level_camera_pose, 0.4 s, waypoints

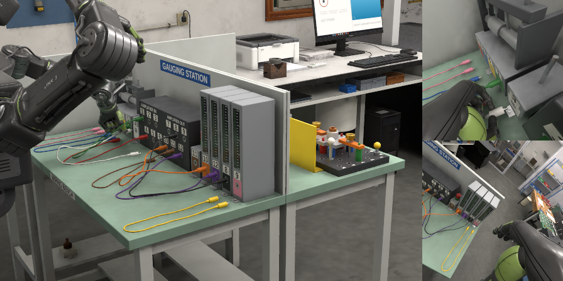R -232 270 1431, 0 100 0, 85 0 53, 96, tips 15 -12 123, 21 106 124, 4 106 125, -13 107 122, -28 104 102. L -325 671 2141, 44 90 3, 46 -19 -87, 2, tips 16 -34 106, 20 -57 109, 6 -45 62, -10 -43 56, -22 -42 51. Base. Camera 710, -1 31 95, 100 3 0
R442567608500600500585500553096t500500500i500500500m500500500r500500500l500500500 L419668785544590503546481413002t500500500i500500500m500500500r500500500l500500500 B500500500

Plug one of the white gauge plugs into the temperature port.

L420668786537593502552481417000t501494497i501507496
